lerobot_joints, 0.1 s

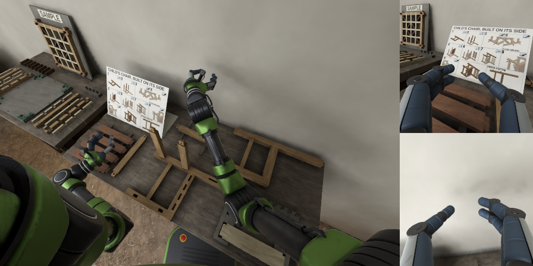R joints -34 25 95 -23 -29 128, 736 73 1169, 95 -26 -16, -29 -92 -26, 43, tips 0 -31 145, 12 30 147, -12 30 147. L joints 64 7 76 89 -102 -7, 491 541 934, 100 4 0, 4 -100 0, 43, tips 0 31 145, 12 -30 147, -12 -30 147. Torso joints 635. Base. Head 8 55. Camera 105 13 1630, 56 8 -82, 14 -99 0
{"right_j1.pos": -34.2, "right_j2.pos": 24.5, "right_j3.pos": 94.9, "right_j4.pos": -23.5, "right_j5.pos": -28.7, "right_j6.pos": 127.9, "right_grip.pos": 34, "right_thumb_x.pos": 0.0, "right_thumb_y.pos": -30.6, "right_thumb_z.pos": 145.3, "right_index_x.pos": 11.5, "right_index_y.pos": 29.7, "right_index_z.pos": 146.8, "right_middle_x.pos": -11.5, "right_middle_y.pos": 29.8, "right_middle_z.pos": 146.5, "left_j1.pos": 64.3, "left_j2.pos": 7.4, "left_j3.pos": 76.3, "left_j4.pos": 88.7, "left_j5.pos": -101.8, "left_j6.pos": -6.5, "left_grip.pos": 34, "left_thumb_x.pos": 0.0, "left_thumb_y.pos": 30.6, "left_thumb_z.pos": 145.4, "left_index_x.pos": 11.5, "left_index_y.pos": -29.6, "left_index_z.pos": 146.5, "left_middle_x.pos": -11.5, "left_middle_y.pos": -29.7, "left_middle_z.pos": 146.7, "t1.pos": 635.0, "forward.pos": 0.0, "left.pos": 0.0, "turn_left.pos": 0.0, "pan.pos": 8.0, "tilt.pos": 55.1}

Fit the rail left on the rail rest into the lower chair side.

{"right_j1.pos": -35.0, "right_j2.pos": 24.0, "right_j3.pos": 93.3, "right_j4.pos": -25.7, "right_j5.pos": -29.7, "right_j6.pos": 120.7, "right_grip.pos": 36, "right_thumb_x.pos": 0.0, "right_thumb_y.pos": -32.6, "right_thumb_z.pos": 145.3, "right_index_x.pos": 11.5, "right_index_y.pos": 30.7, "right_index_z.pos": 146.8, "right_middle_x.pos": -11.5, "right_middle_y.pos": 30.8, "right_middle_z.pos": 146.5, "left_j1.pos": 64.3, "left_j2.pos": 7.4, "left_j3.pos": 76.4, "left_j4.pos": 88.8, "left_j5.pos": -101.8, "left_j6.pos": -6.5, "left_grip.pos": 34, "left_thumb_x.pos": 0.0, "left_thumb_y.pos": 30.8, "left_thumb_z.pos": 145.5, "left_index_x.pos": 11.5, "left_index_y.pos": -29.7, "left_index_z.pos": 146.5, "left_middle_x.pos": -11.5, "left_middle_y.pos": -29.8, "left_middle_z.pos": 146.6, "t1.pos": 635.0, "forward.pos": -0.2, "left.pos": 0.0, "turn_left.pos": 0.0, "pan.pos": 7.9, "tilt.pos": 55.1}
